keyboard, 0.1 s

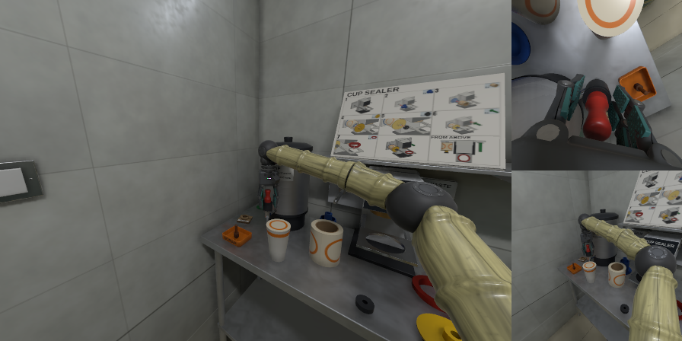R 54 306 710, 0 100 -1, -100 0 -8, 52. Base. Camera 477, 0 22 98, 100 0 0

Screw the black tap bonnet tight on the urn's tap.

> q11
